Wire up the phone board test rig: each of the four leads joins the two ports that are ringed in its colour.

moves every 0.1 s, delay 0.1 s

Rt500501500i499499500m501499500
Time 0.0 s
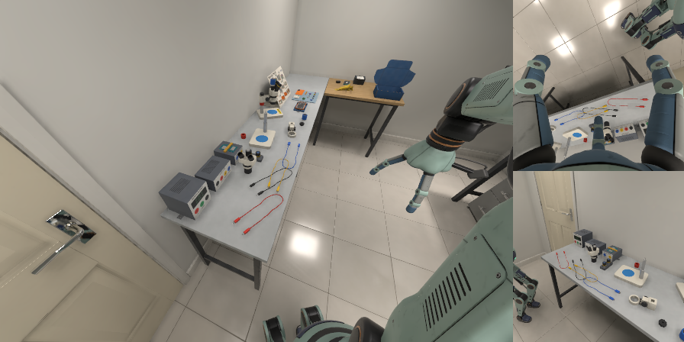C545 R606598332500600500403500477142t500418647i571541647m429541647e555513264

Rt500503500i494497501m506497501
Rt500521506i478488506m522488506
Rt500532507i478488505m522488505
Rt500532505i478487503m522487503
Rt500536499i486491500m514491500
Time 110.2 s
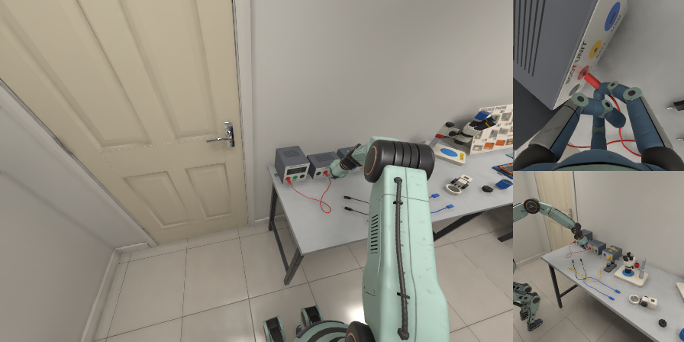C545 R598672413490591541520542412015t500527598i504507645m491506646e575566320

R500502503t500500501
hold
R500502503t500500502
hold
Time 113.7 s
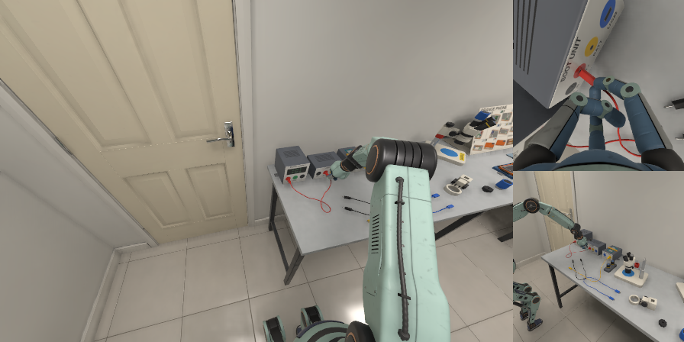C545 R598672411490591541520542412013t500527600i508495643m494498645e576565319

Rt500501502i506507503m493507502
Ri502507503m497506502
Rt500499498i500507502m499506501
Ri498504501
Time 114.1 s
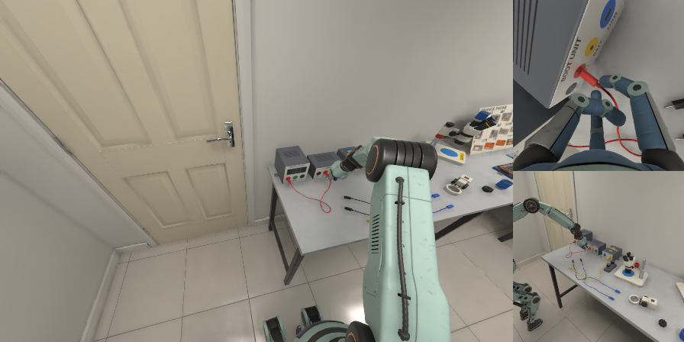C545 R598672411490591541520542412023t500528602i515503645m486504647e576565319

hold
hold
hold
R500501501505500501500t500501502i500501500
R499502501509500502500t500501503
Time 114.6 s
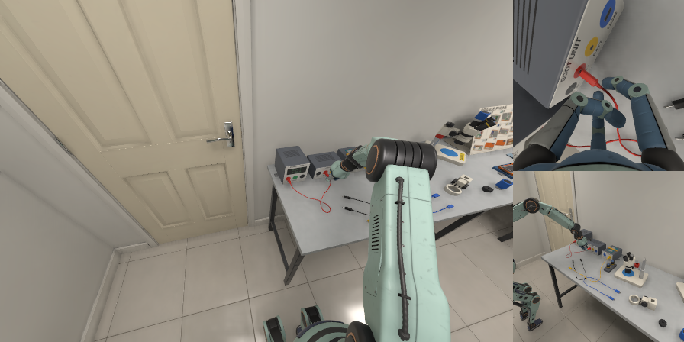C545 R598672411490591541520542412022t500527599i514507646m487507647e576565319

R500502500511501503500t500501503
R500502500511501503500
R501502500507500501500
hold
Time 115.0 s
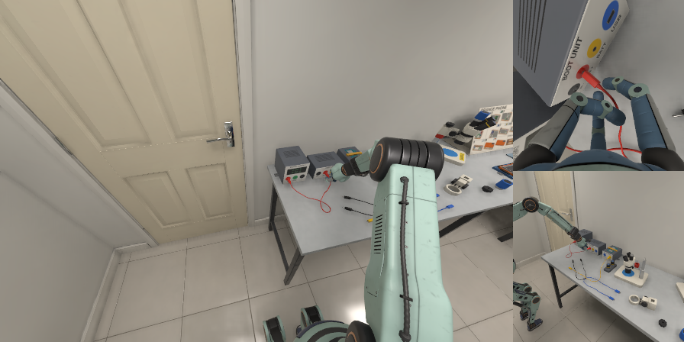C545 R598673412487583554518556419024t500529602i514508646m487507647e577563318

R500500501
hold
Ri493496500m506497500
hold
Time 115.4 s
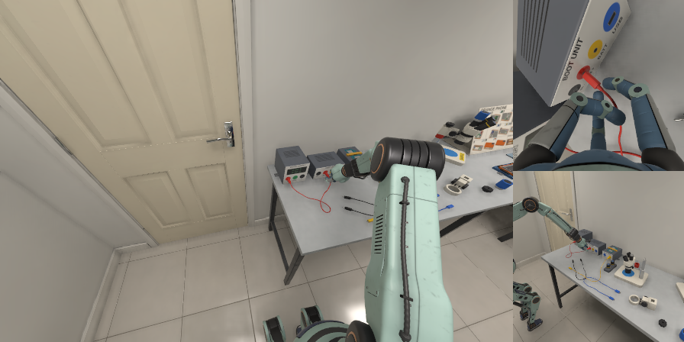C545 R598673412487582556518557420024t500528602i514508646m487507647e577564318

hold
Rm504498499
Ri495497498m507496498
Ri493496497m509495497
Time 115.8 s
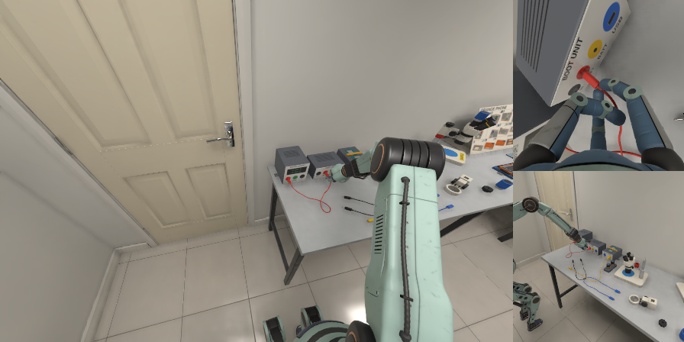C545 R598673412487582556518557420018t500529602i509505648m490505648e577564318

Rt500500499i491495496m511494495
Rt500500498i489495495m512494493
Ri487495494m513495492
Ri486495493
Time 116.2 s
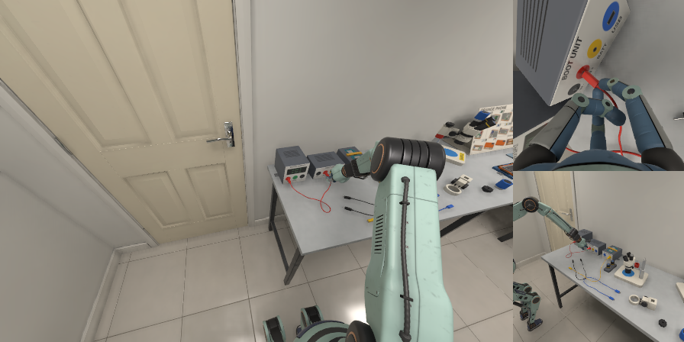C545 R598673412487582556518557420015t500529601i509504648m492504648e577563318

hold
hold
R499500504
R498500507
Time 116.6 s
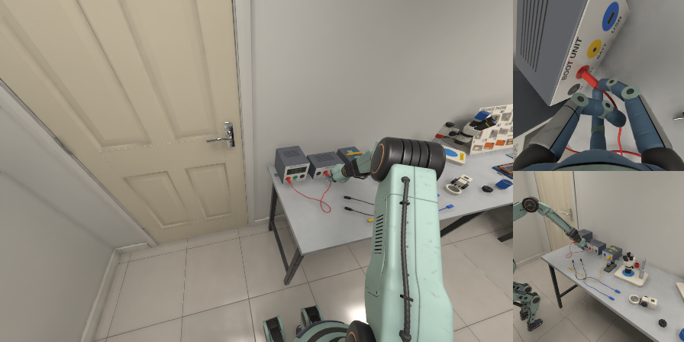C545 R598673412487582556518557420015t500529600i508503647m491503647e577563318

hold
Rt500500502i498500499m503499499
Rt500499500i498499497m505498497
Ri497497496m507496496
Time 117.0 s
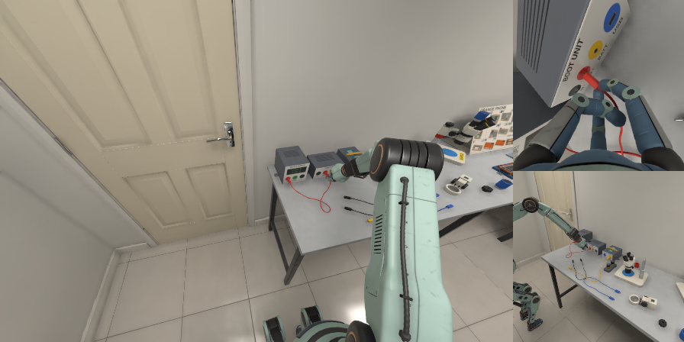C545 R598673413487582556518557420017t500528601i508505648m491506648e577564319

Rt500500499i494494495m509493494
R499500503i492491495m510491494
Ri489490494m511489493
hold
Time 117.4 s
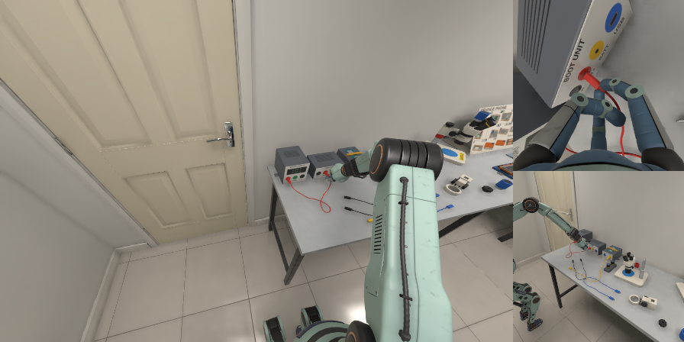C545 R597673413487582556518557420017t500528601i510506647m492506647e577564319

Rt500500502i488494492m510494492
Ri485494490m513493491
Rm513494491
Ri487494492
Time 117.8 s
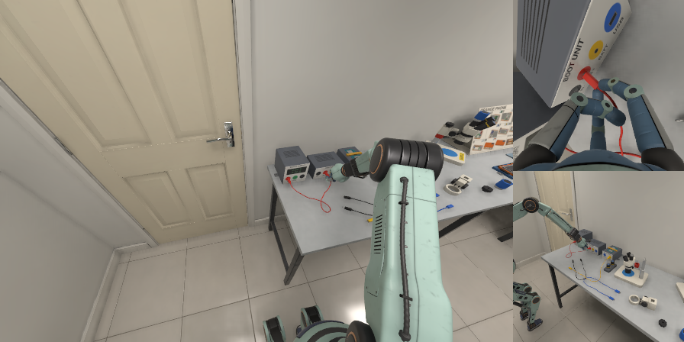C545 R598673413487582556518557420015t500528602i509504645m492504646e577564319

Rt500500499
Rt500500498
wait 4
R498499507
R498499509
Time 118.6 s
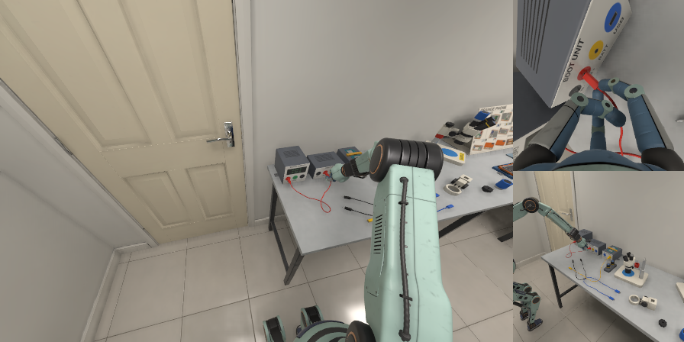C545 R597673413487582556518557420015t500528601i509504645m492504645e577564319

R498499509
hold
hold
hold
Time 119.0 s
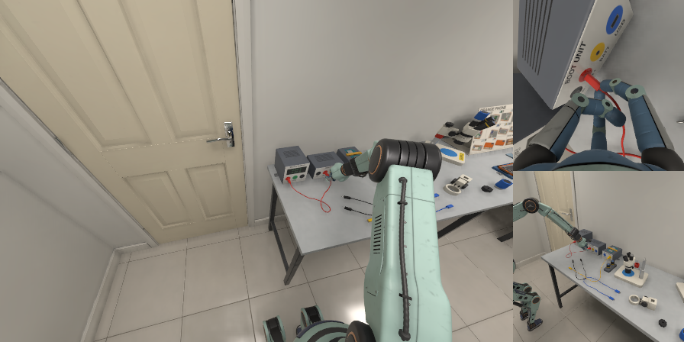C545 R597673414487582555518557420017t500528601i509507646m492507646e577565319

R497499510
R496499512
R496500511t500500501
R498500508
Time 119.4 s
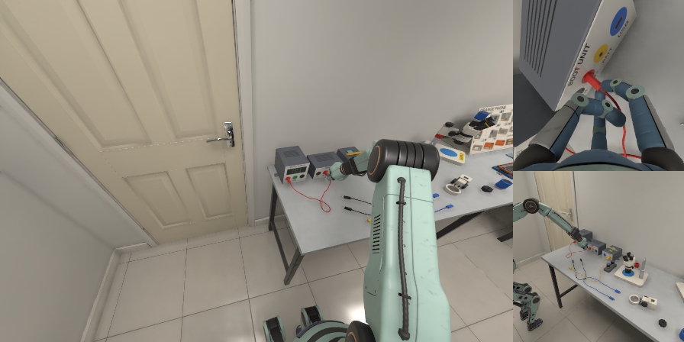C545 R597673415487582555518557420018t500528601i509508646m492508646e577565320

Rt500500502
hold
Rt500500499
R499500504i492493495m508493495
R500500500t500499499
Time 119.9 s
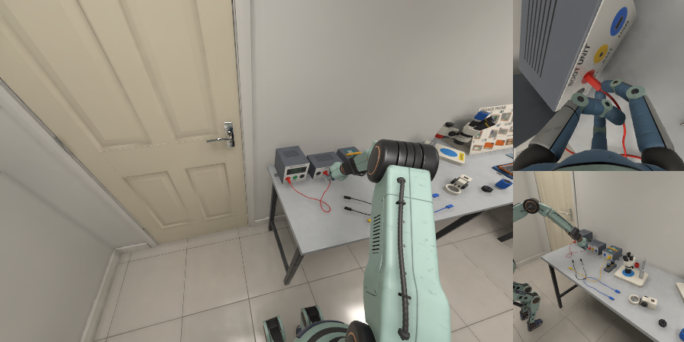C545 R597673416487582555518557420019t500528602i509508646m492508646e577566320

R500500496i492494495
R501500494t500499499m509495495
Ri491498496m508497496
R500499497
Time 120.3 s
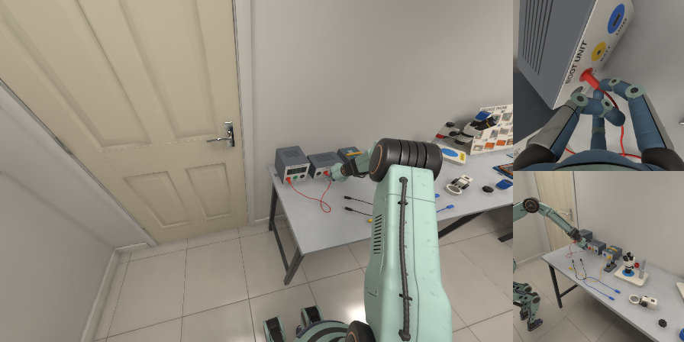C545 R597673414487582556518557420016t500527601i510505645m491505645e577564318

R500499498
hold
Ri503502500m497502500
hold
Ri503502500m497502500
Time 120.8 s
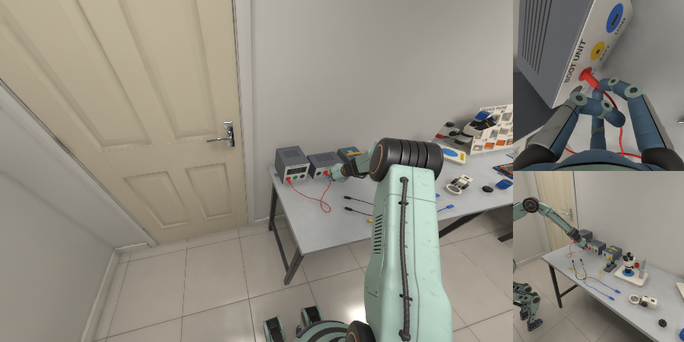C545 R597673413487582556518558420016t500527600i510504645m491504645e577564318

Rt500500498i503502500m497502500
Ri501501501m498502501
Ri500501501m499501501
Rt500500499i499501501m500501501
Rm501500501
hold
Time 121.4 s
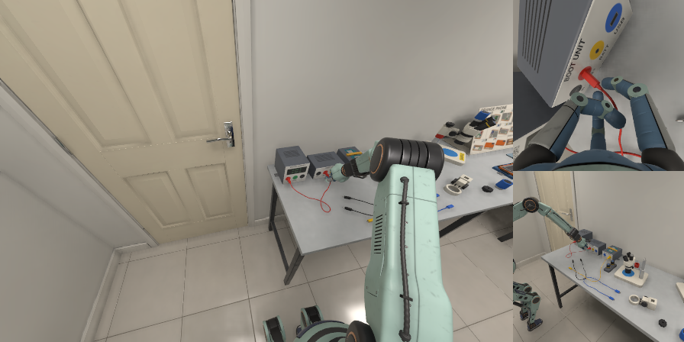C545 R597673413487582556518557420021t500527598i513506646m487507646e577564318

Rt500500501
Rt500500502
hold
Rt500501502
R501499498
R504493489t500500498
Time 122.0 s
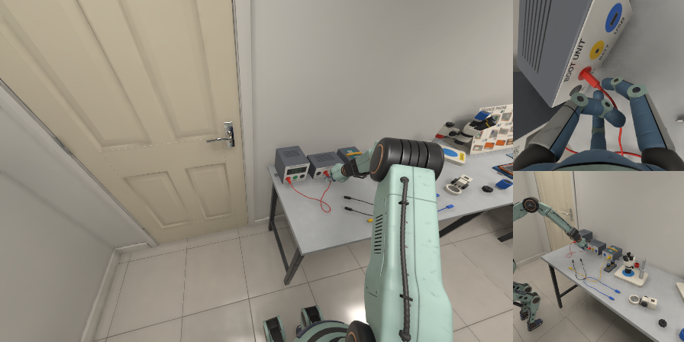C545 R597673413487582556518557420021t500528600i512507646m488507647e577564318

R509486478499496500500t500499499
R516482472498484499500
R522483470496472499500t500499499
R526488472495466498500t500500499
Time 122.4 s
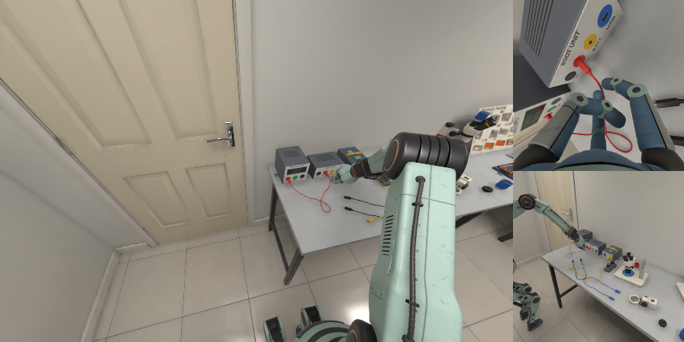C545 R602667403480583552531556423021t500527599i512507646m488507647e580558314

R529492472495464497500
R530496474495464496500t500500501
R531501475496464496500t500500502
R531510478496465496500t500501502
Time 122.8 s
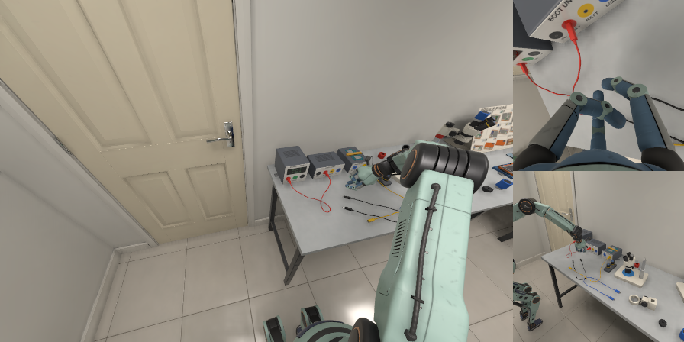C545 R614664391462588530569548446021t500527598i512507646m488507647e591563312

R529519481497467495500
R518527487499478497500t500500498
R506529493500491499500t500499499
R501518498
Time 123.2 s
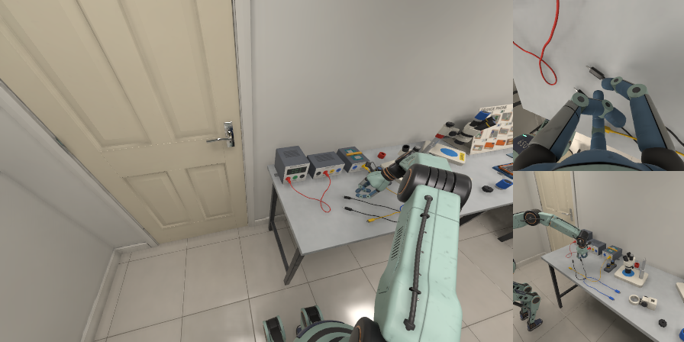C545 R624673383459590511587543476021t500528599i512507646m488507647e600580313

R500506500t500499499
Rt500500499
hold
Rt500501501
R498502501t500501502
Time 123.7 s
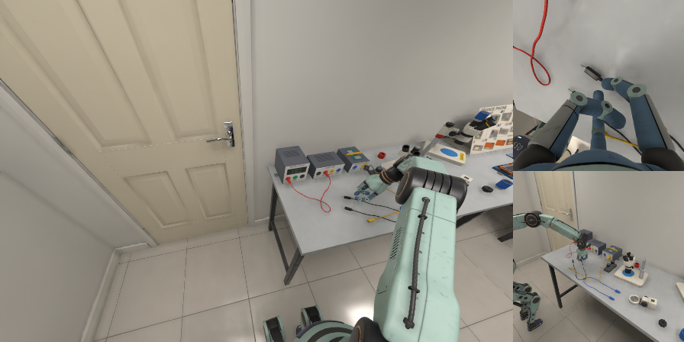C545 R624676383459590511587543477021t500527598i512507646m488507647e601583313

R497503501499499500500t500501502
R496504501t500500501
R496504501t500499499
R496504501
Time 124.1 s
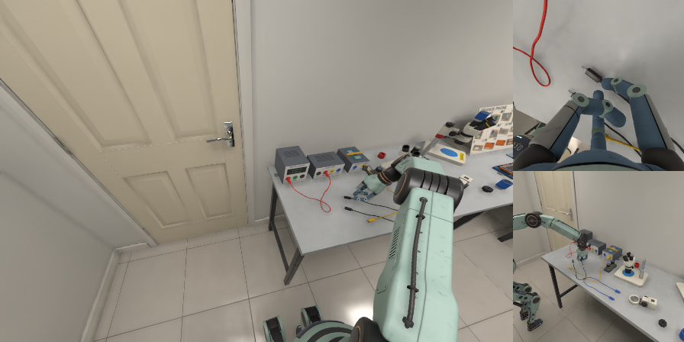C545 R623678383459591510588542477021t500528600i512507646m488507647e600584314

R496504501
R497504501500499500500t500500499
R497504501
R498504500
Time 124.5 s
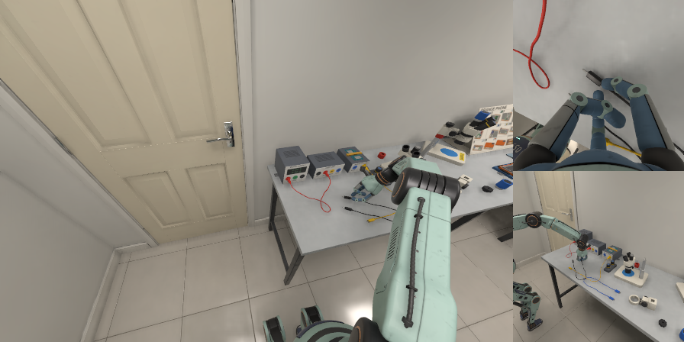C545 R622679383459591510588542477020t500527599i512507646m488507647e600584315

R499504500t500500501
R500504500t500500502
R500504500t500501502
R500505500
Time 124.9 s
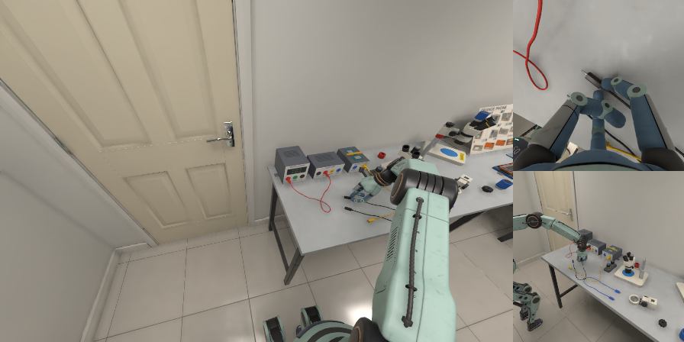C545 R621681383459591510588542478021t500527600i512507646m488507647e600585315

R500505500t500500498
R500504500t500499499
R500500500t500499499
Rt500499499i499501501m501502500
hold
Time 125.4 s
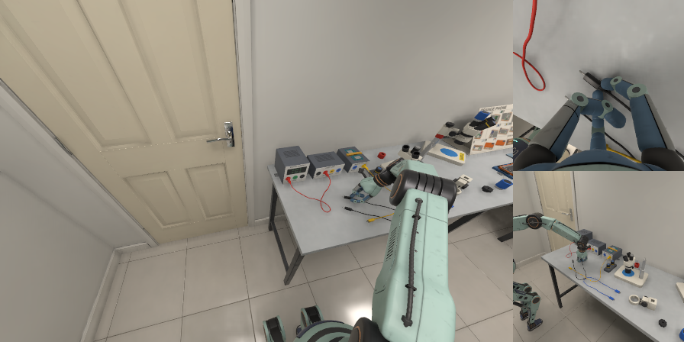C545 R621682383459591510588542478020t500527599i512506646m488506647e600586315

Rt500501500m500501500
Rt500501501
Rt500501502i500501500m499499500
Rt500500502i499500499m505496498
Ri493496497
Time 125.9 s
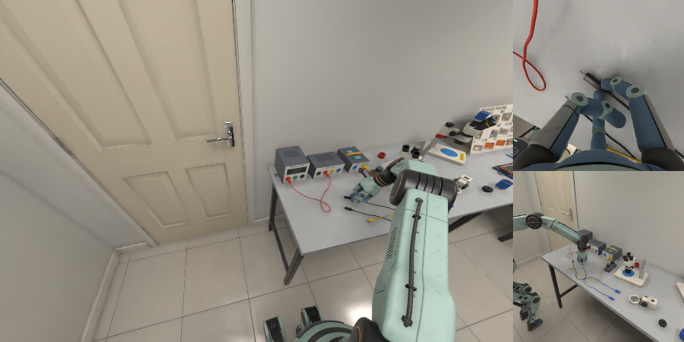C545 R621682383459591510588542478020t500528599i511507647m488507646e600586315

Rt500499499m505497499
Rm505497498
Rm506498499
Rt500500499m507499498
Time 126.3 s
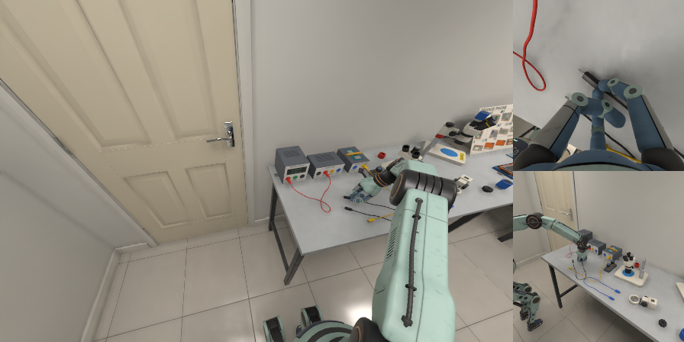C545 R621682383459591510588542478014t500527599i508504646m491503646e600586315

Rm509500497
Rm511500495
Rt500500501m511500495
Rm511500495
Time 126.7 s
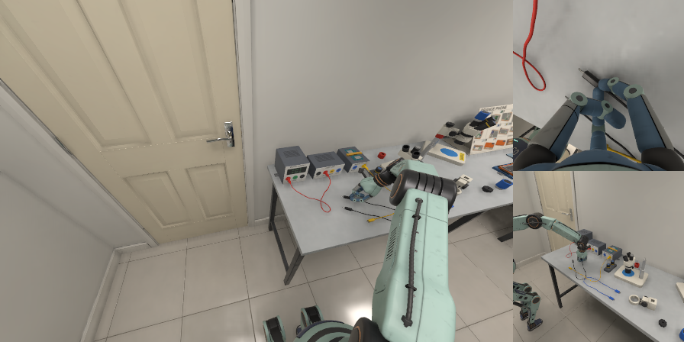C545 R621682383459591510588542478013t500527598i509503646m494503646e600586315

hold
hold
Rt500500498m499498499
R499498500m499497499
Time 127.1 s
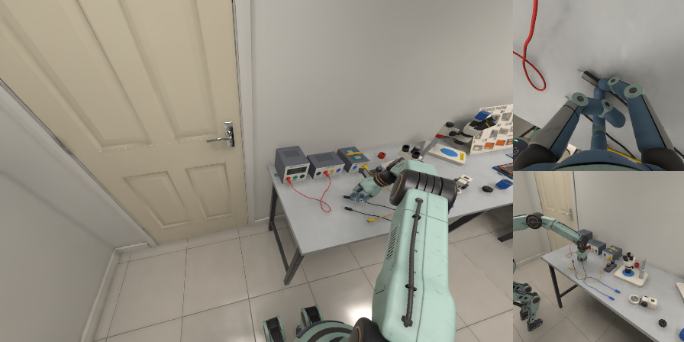C545 R621682383459591510588542478012t500527599i510503646m497503645e600586315

R497487500m498497499
R495476501500503499500m500498498
R490472501500513499500m503499497
R485473500500522500500t500500501i496499498m506500497
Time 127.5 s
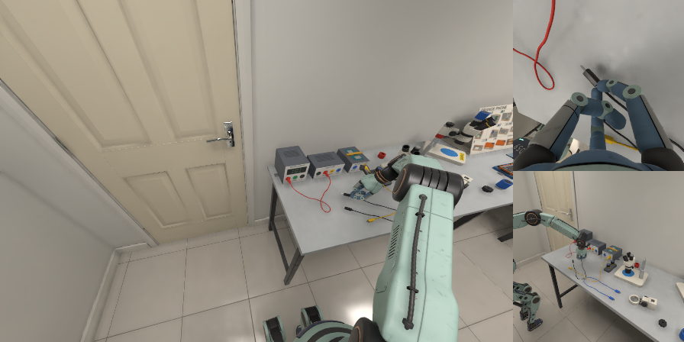C545 R619676384460591512587542474011t500527597i507502645m493501644e598581314

R481477500500525500500
R478483502500526500500
R475488504500527500500t500501502m505501500
R475491504500526500500m507502500
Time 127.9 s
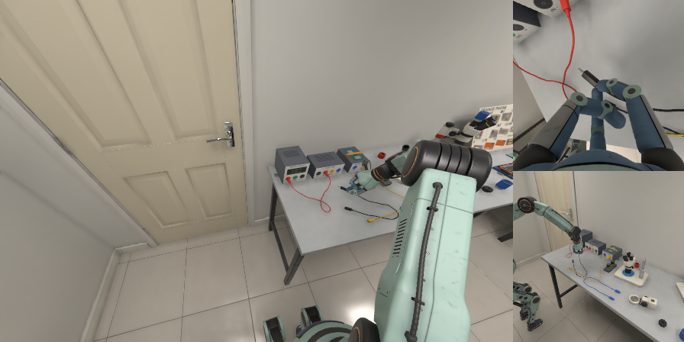C545 R611667385467591526571542443011t500527598i507502645m493501644e590561311

R474495505500526500500t500500499m507503500
R474499507500526500500t500499499m509503498
R474502510500526500500t500499499m509502496
R475506513500525500500t500499499m506502497
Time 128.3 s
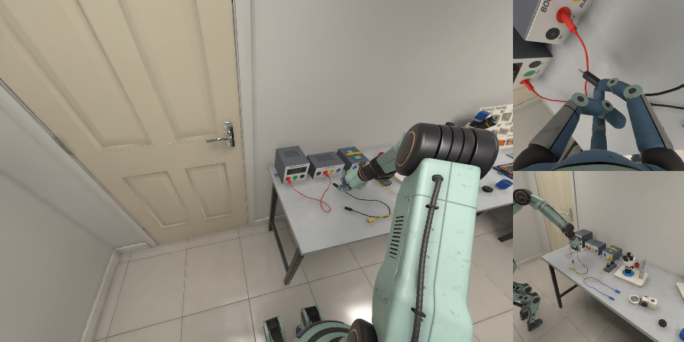C545 R600665388480591537543542420012t500527598i509504646m496504646e580550309

R477513521500520500500m503501498
R479516528500514500500t500500501m500499499
R485512530500507500500
R491506526
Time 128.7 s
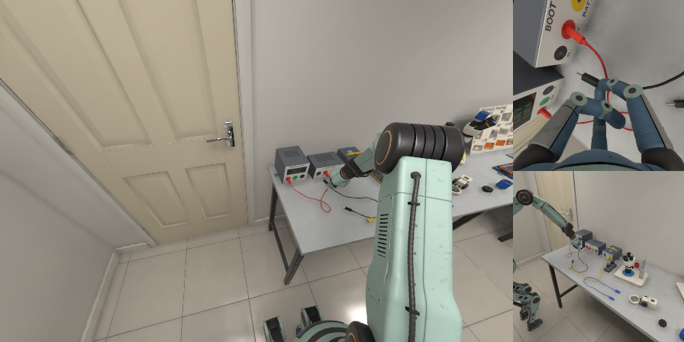C545 R590670398491591541521542412012t500527598i508503646m496505645e572552313

R497501514t500501501m501496497
R499500504m501495497
Rt500500498m502495497
R500500500t500499499m505496497
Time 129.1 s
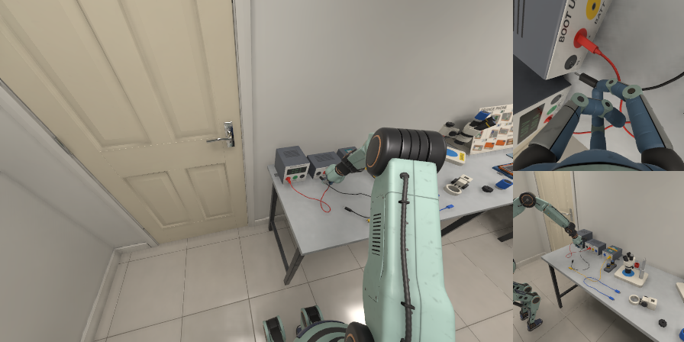C545 R589671403491591541520542412011t500528600i506502645m494501644e571556316

Rt500499499m507498497
R500500500500501500500m509501496
R499501501500506500500
R499503503500511500500
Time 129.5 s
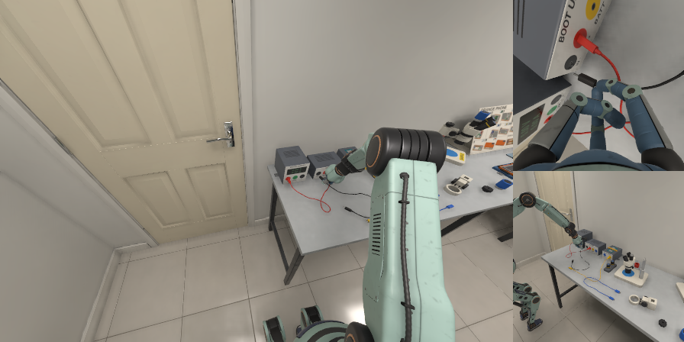C545 R589671403491591541520542412010t500527598i507501645m495501644e570556316

R498504503500513500500
R499503503500512500500t500501501m499500500
R499501503t500501502m499500501
R499501502500502500500t500501501
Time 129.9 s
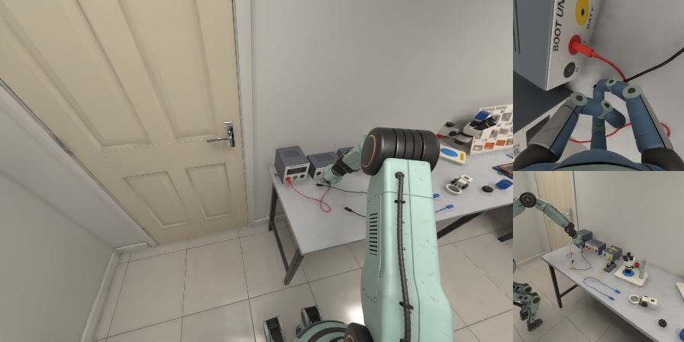C545 R589672405499591542503542409011t500527599i507501645m495503644e568556317

R500500501t500500499
Rt500499499
R500500500t500499499i505505502m495504501
hold
hold
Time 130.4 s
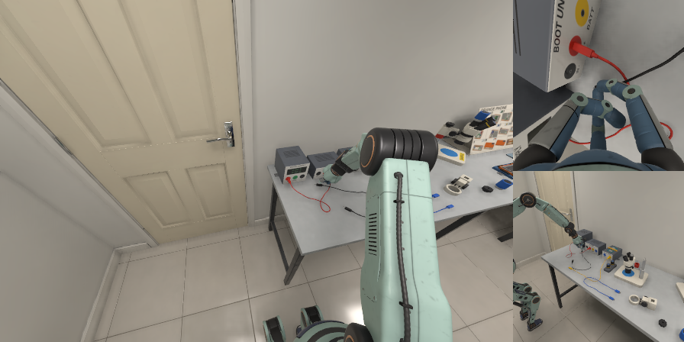C545 R588673405499591542503542409012t500527598i507503645m493504646e568557317

hold
hold
Rt500501501
Rt500501502
Rt500501502
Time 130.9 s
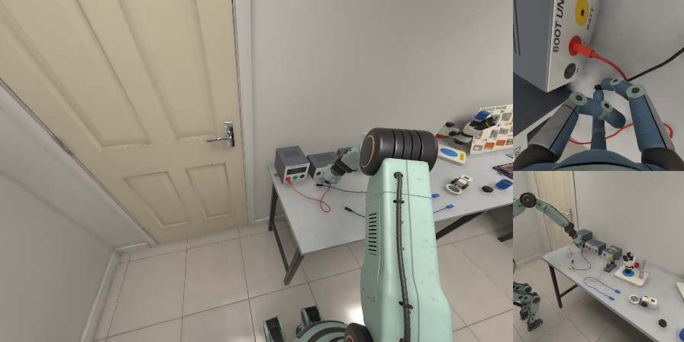C545 R588673405499591542503542409020t500527599i511507647m489507646e568557317

hold
Rt500499498
Rt500499499
Rt500499498
hold
R500499499
R502492492
R504483483t500501501
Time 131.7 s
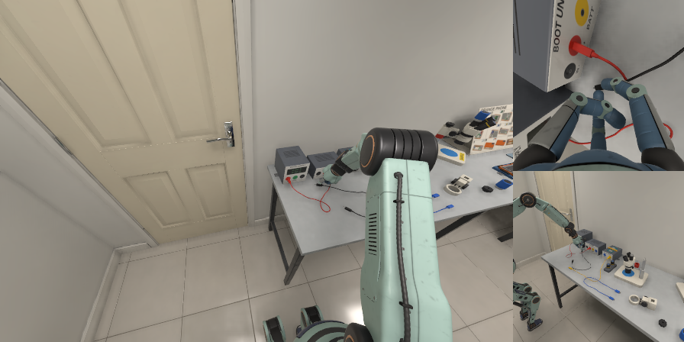C545 R588673405499591542503542409019t500527598i511507647m489507646e568557317

R504479478t500501502
R505478478t500501502
R503485485
R501495494t500499498
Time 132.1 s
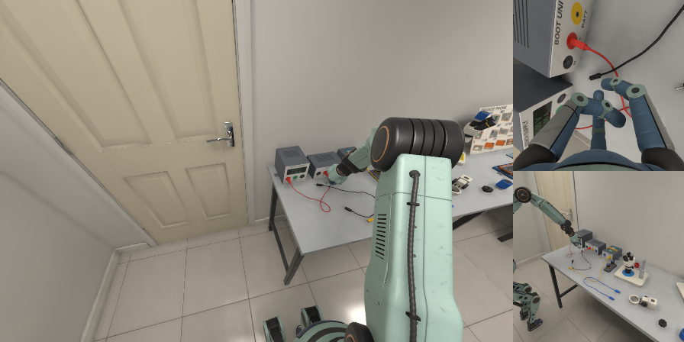C545 R590664397499590543503543410020t500528600i511507647m489507646e568547311

Rt500499499
Rt500499499
R500499500t500500499
R500489499t500500499
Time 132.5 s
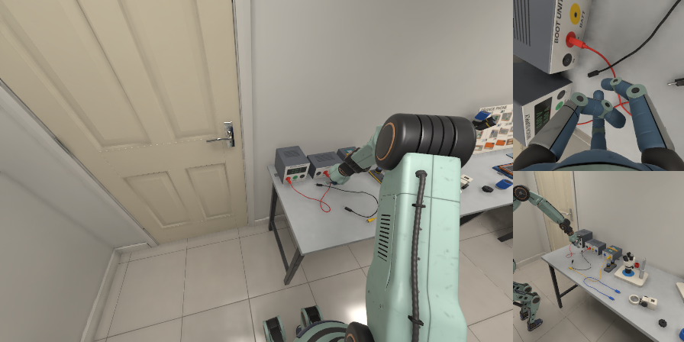C545 R591663395499591542503542409020t500527599i511507647m489507646e568546310

R500477499500499500500t500501500
R501471496500490500500t500500501
R503472491500479500500t500500502
R505478487500472501500t500500502
